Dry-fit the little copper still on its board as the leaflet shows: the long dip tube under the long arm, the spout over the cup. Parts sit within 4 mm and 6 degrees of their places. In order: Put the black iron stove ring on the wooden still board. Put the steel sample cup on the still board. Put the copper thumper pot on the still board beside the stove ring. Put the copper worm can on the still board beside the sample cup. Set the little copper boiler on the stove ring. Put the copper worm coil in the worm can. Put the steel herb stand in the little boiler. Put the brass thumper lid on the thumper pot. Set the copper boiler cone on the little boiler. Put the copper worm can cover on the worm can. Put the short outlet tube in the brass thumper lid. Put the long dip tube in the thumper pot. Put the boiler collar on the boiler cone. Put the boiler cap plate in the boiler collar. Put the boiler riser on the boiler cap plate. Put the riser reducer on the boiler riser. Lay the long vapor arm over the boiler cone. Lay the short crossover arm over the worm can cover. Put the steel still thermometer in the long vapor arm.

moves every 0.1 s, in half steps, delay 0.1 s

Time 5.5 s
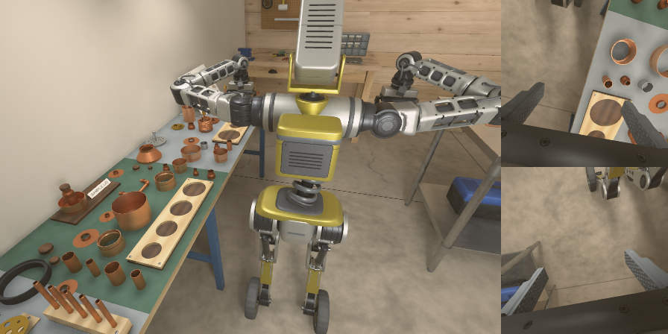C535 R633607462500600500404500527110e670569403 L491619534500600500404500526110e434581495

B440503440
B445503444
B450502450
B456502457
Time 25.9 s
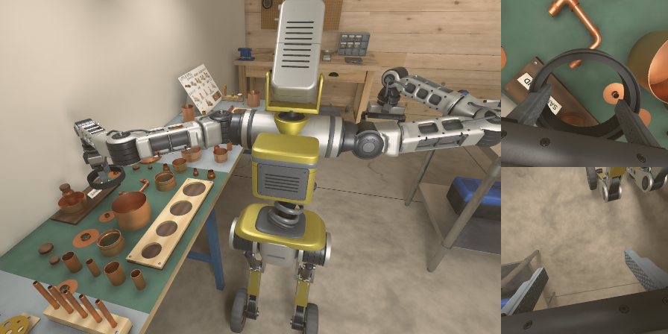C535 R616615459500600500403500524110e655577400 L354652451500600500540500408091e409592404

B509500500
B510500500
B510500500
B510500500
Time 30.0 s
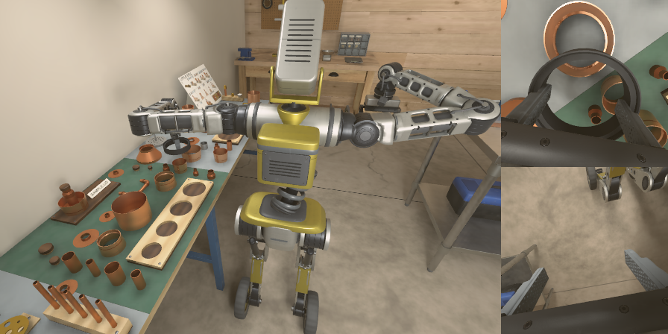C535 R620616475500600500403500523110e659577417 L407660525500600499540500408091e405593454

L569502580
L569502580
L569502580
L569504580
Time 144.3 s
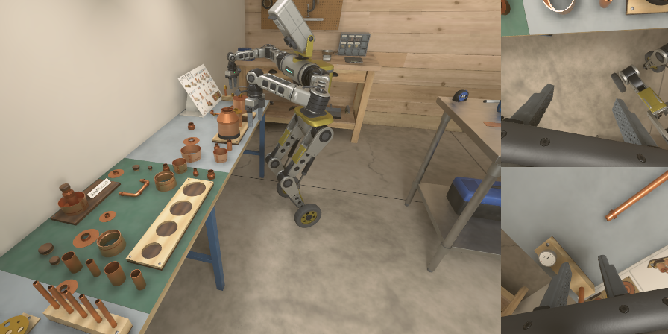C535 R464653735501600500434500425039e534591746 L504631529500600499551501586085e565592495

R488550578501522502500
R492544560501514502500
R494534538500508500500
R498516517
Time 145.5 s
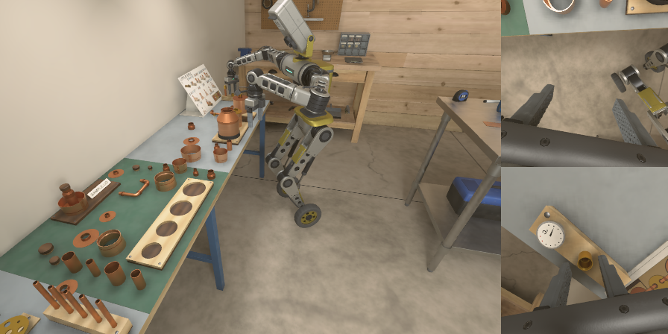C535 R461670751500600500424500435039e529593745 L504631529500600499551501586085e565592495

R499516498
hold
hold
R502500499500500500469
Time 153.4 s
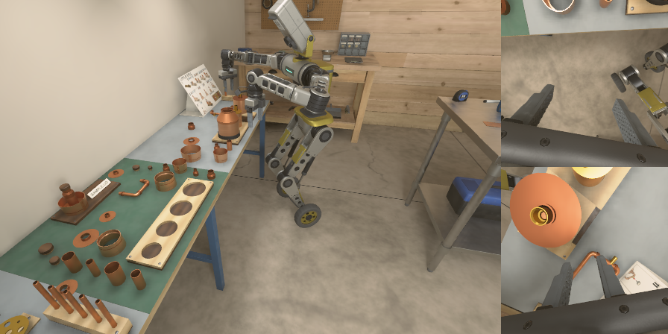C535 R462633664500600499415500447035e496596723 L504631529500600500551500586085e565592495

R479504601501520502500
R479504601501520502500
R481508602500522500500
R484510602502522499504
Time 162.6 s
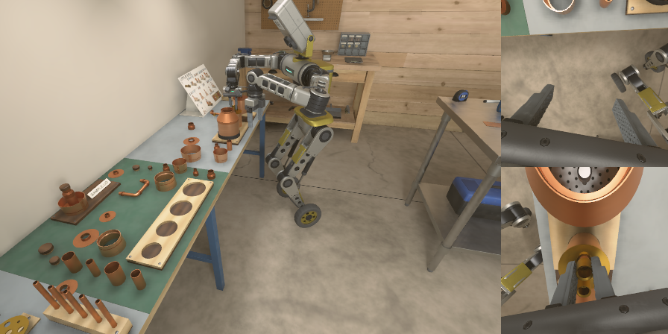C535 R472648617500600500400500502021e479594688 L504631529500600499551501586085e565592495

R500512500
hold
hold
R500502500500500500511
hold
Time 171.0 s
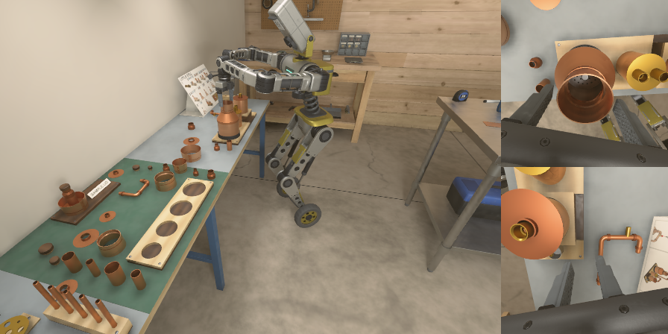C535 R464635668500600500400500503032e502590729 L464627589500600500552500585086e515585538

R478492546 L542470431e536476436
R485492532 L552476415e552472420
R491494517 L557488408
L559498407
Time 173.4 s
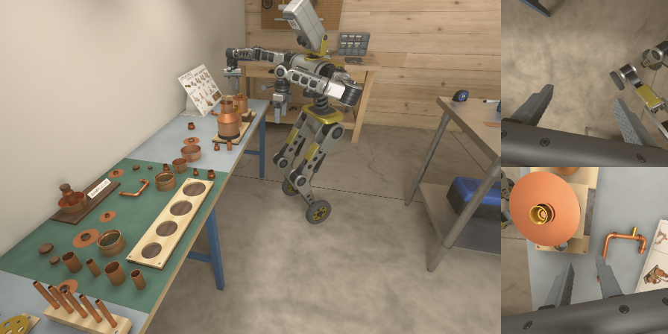C535 R474633666500600500401500488032e512590726 L543625526500600501537499593086e614587504

B474499527
L494502499 B490500512
R497502502 L494502502 B503500505
B512500507
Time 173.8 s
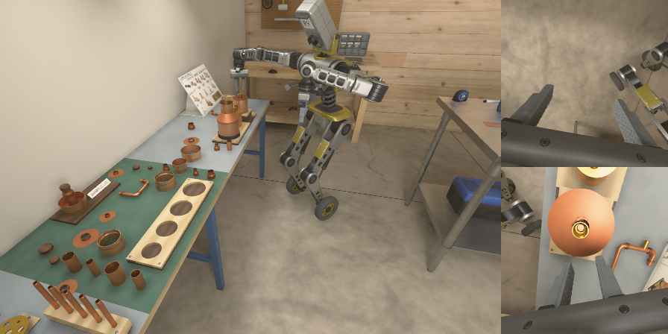C535 R480633662500600500402500481032e514590725 L560624527500600500530500596086e627587508

B518500515
B524501523
R499500496 L500502497 B530501530
B536501535
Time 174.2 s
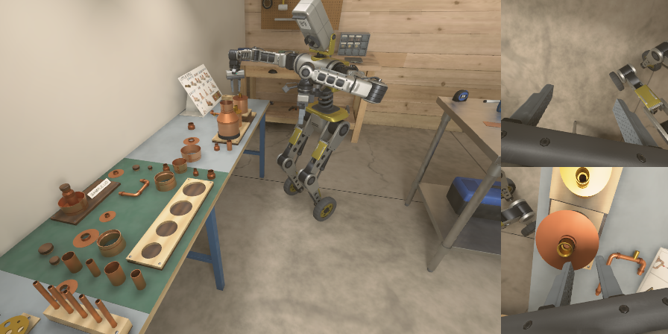C535 R473633653500600500403500477032e504590717 L558624521500600500526500597086e625587505

B542502541
L500500500 B548502546
B553502551
B557503555
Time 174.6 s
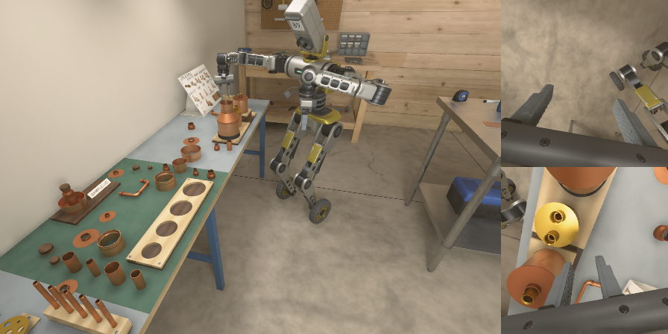C535 R457633626500600500406500465032e479590693 L557625505500600501513499599086e626587498

L502500499 B561504559
R500500497 B564504562
B567504565
B569504567
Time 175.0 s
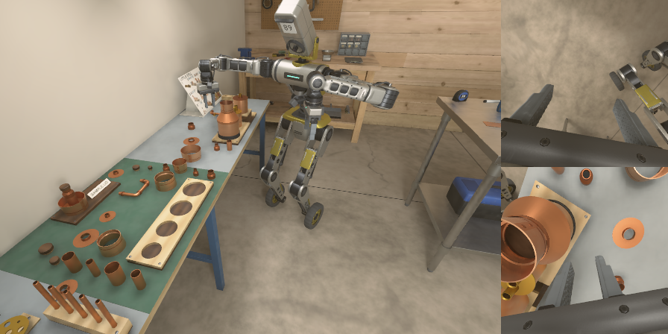C535 R439633583500600500414500449032e449590654 L560625483500600501495499600086e629588488

B570504568
B571505568
B571505568
B570504568
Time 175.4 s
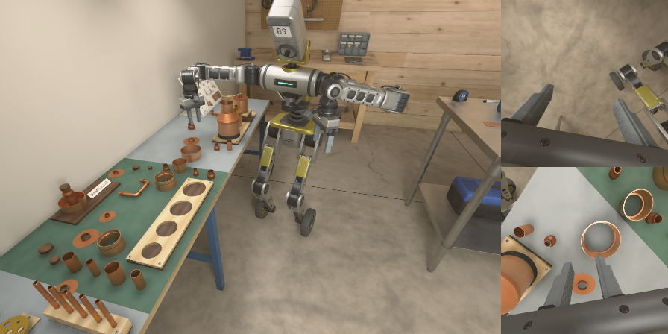C535 R428633524500600500428500430032e420590588 L569625454500600501472499596086e636587475

B569504567
B567504564
B564504561
B560504558
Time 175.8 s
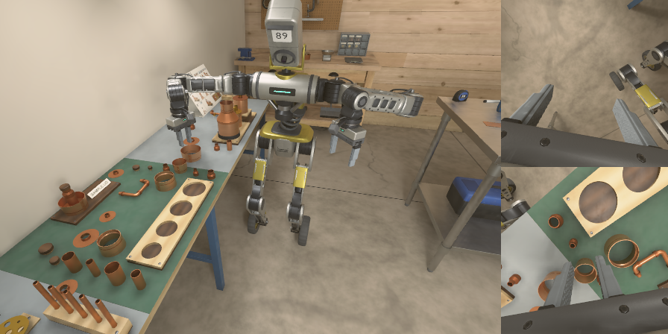C535 R429633478500600500442500419032e410590546 L580625434500600501456499590086e642587468

B556503555
L500500500 B552502551
B547502545
B541502540
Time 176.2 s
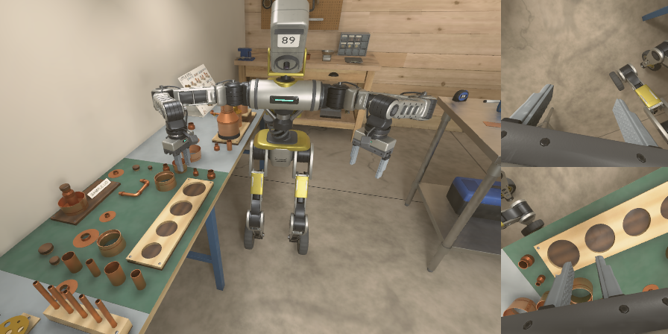C535 R439633430500600500458500409032e408590490 L596625416500600501440499580086e651587460

B535501534
R500498503 B529500528
B523500522
R498500501 B516500516
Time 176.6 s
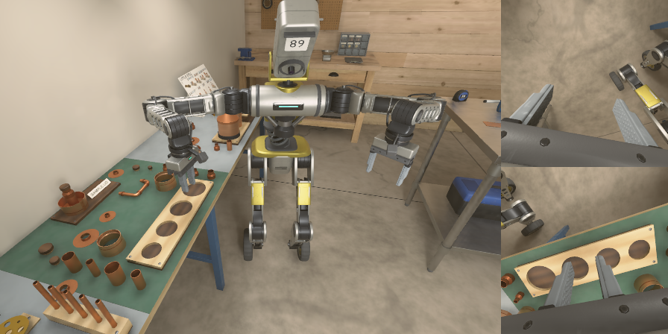C535 R447633409500600500467500406032e410590470 L604625409500600501433499574086e654588457

R498500501 L497500500 B509500509
L497498500 B504500502
B508500496
B517500492
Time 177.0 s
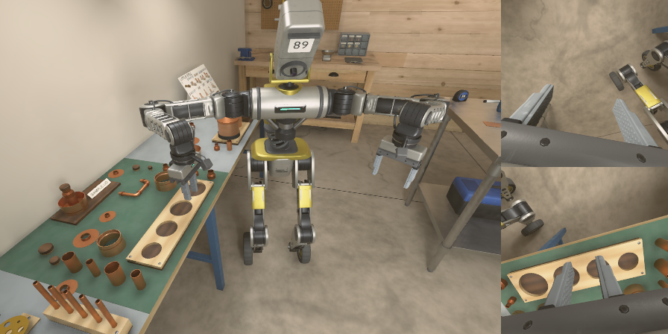C535 R450633401500600500469500405032e411590461 L607625406500600501430499572086e655587454

R500502497 L500502497 B529500487
B539500483
B547499480
L499502498500502500500 B554499477
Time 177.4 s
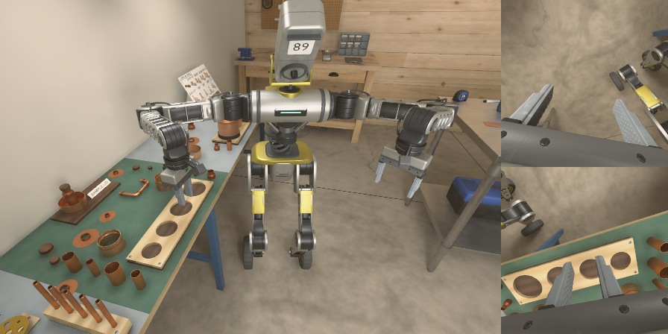C535 R447633393500600500466500406032e410590455 L604624392500600500433499574086e654587440

B559498474
R500500500 B563498472
B566498471
B567498471
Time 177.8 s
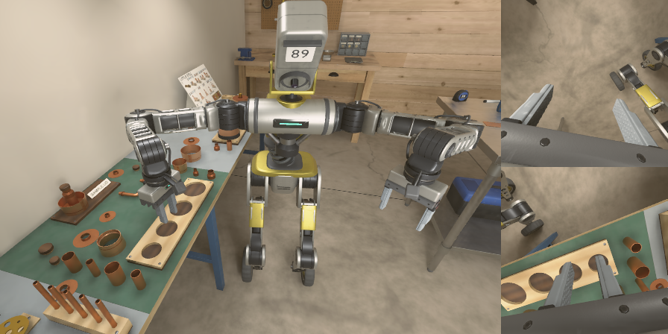C535 R438633375500600500459500409032e406590439 L594625361500600500440500580086e648588406

B566498471
B563499472
B558499474
R500500500 B552499477
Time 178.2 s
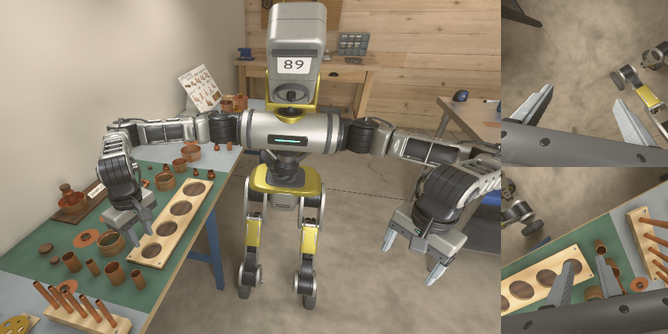C535 R426633355500600500451500413032e400590422 L580625327500600501447499585086e638588367

B545499480
B537499483
L501498502 B528499487
L501498502 B518500492
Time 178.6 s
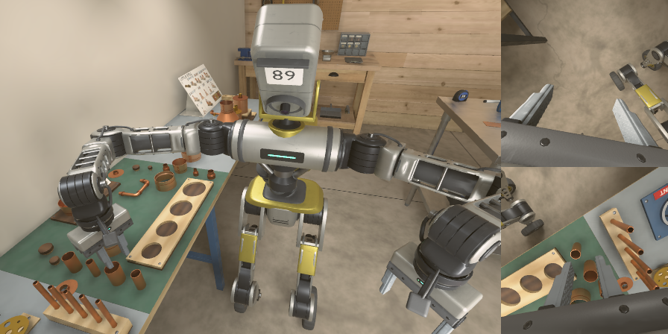C535 R416633342500600500445500416032e395590410 L569625304500600501453499588086e629588340

hold
hold
R501498502
hold
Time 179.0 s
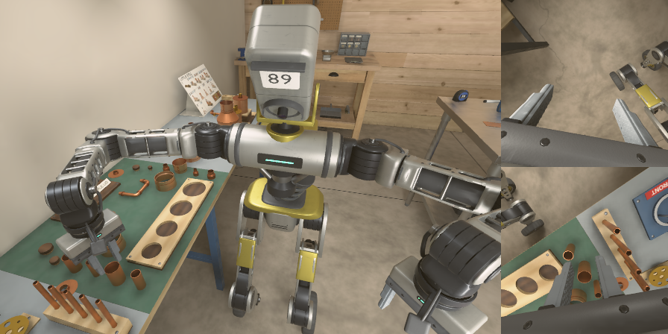C535 R414633339500600500444500417032e393590407 L566625300500600500454499589086e627587334

hold
hold
hold
R475514507500506500500
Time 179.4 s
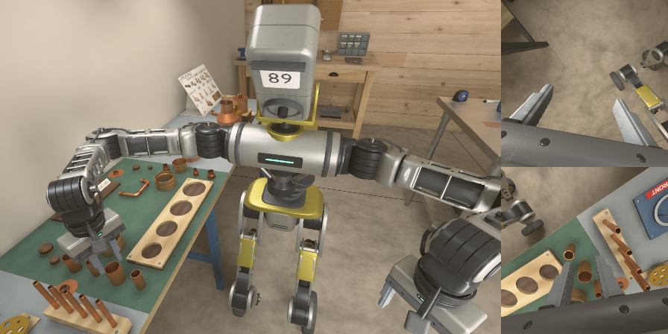C535 R414633339500600500444500417032e393590407 L566625300500600500454500589086e627587334

R447530514500514500500
R427542520500524500500
R418548522500532500504
R419546521500534500500
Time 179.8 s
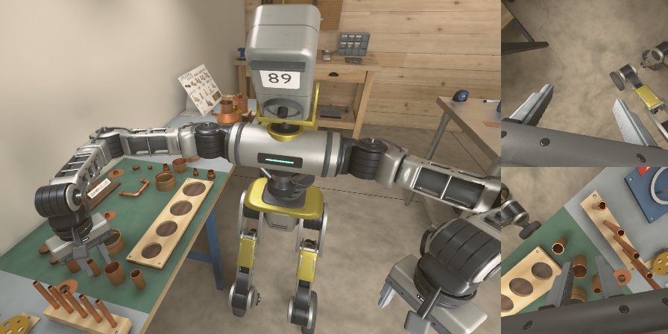C535 R402640342500600500433500425032e393592412 L566625299500600500454499589086e627587334

R423544518500536500500
R427542517500536500500
R430542518501536502504
R431542516501536502500
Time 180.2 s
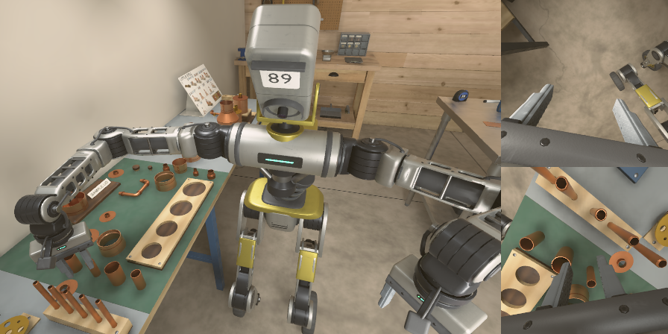C535 R383651346501600500414501449040e393594418 L566625299500600500454499589086e627587334

R431544516498536501500
R430550515498536501500
R430556515500536500500
R436564513500532500500
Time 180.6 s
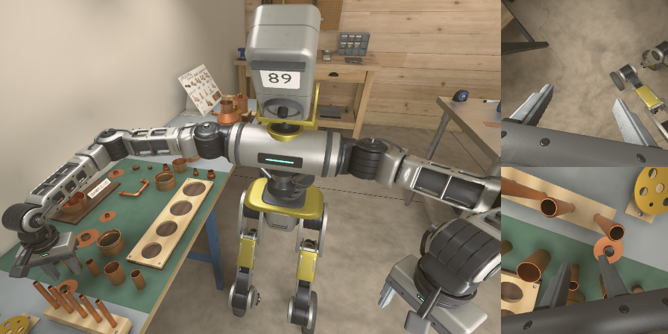C535 R370660349501600500404500472040e393595418 L566625300500600500454500589086e627587334

R445570511501528502500
R459560507500520503500
R475542504498512501500
R488522502
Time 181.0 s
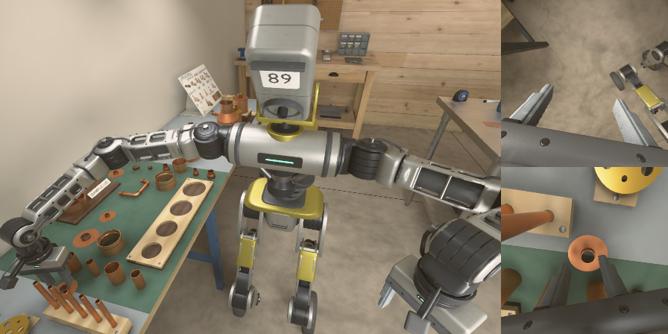C535 R359674351500600500401500490040e393599412 L566625299500600500454499589086e627587334

hold
hold
hold
R500514500
R502526499501502502500
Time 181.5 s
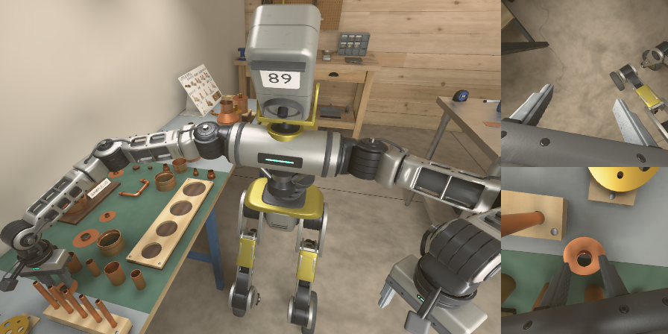C535 R358676351500600500400500491040e394601411 L566625299500600500454499589086e627587334

R502526499e500502487
R500520500500500500500
R500510500
hold
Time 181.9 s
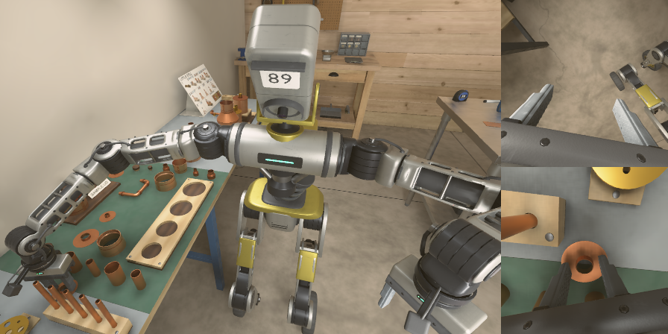C535 R358681351500600500400500492040e394601409 L566625299500600500454499589086e627588334

hold
R500498500500500500469
hold
hold
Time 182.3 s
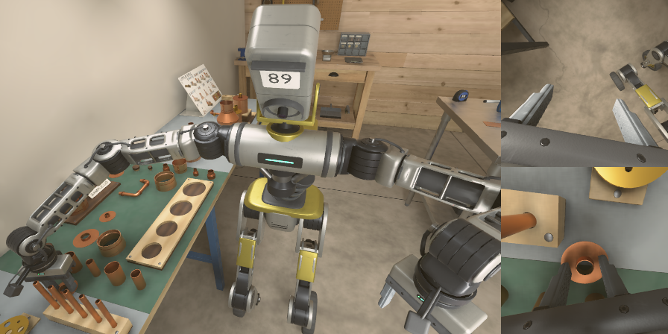C535 R358681351500600500400500492024e394601409 L566625299500600500454499589086e627588334

hold
R500500500
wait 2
R502470499
R507440499
R522420503
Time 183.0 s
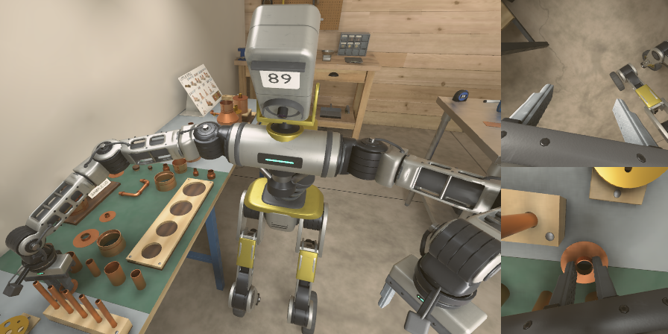C535 R358679351500600500400500492024e394601410 L566625299500600500454499589086e627588334

R542416502
R566424499
R583440498
R592448496
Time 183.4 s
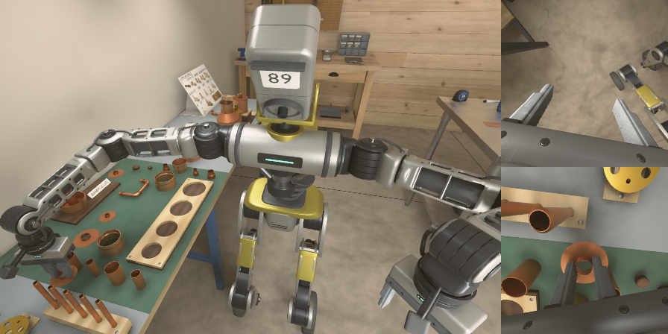C535 R370660351499600500400499492024e393595420 L566625299500600500454499589086e627588334

R593452492502502499500
R592452488
R591452486
R590452484
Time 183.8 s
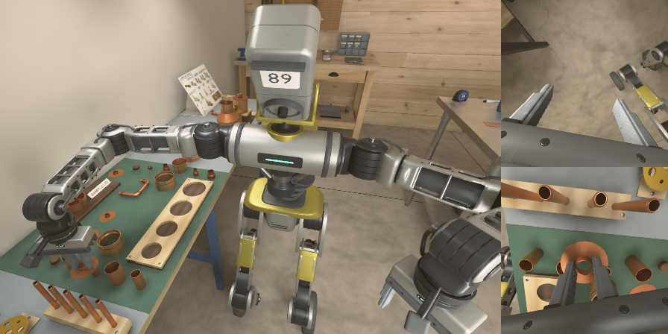C535 R390649350499600500400499493024e393593422 L566625299500600500454499589086e627588334

R584456484499500498500
R567468488
R547478491
R523488494
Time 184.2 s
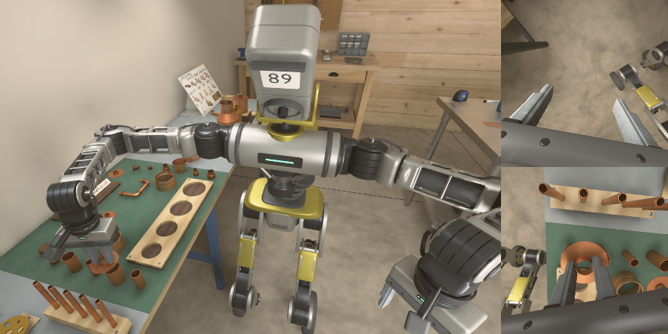C535 R406640347499600500400499493024e393593417 L566625299500600500454499589086e627588334

hold
hold
hold
B499500500
B497500498
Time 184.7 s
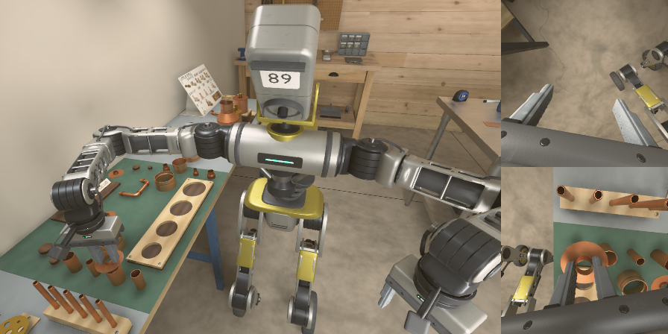C535 R408639347500600500400500493024e393593417 L566625299500600500454500589086e627588334

B493500496
B487500492
R501500502 B482500489
B477500486
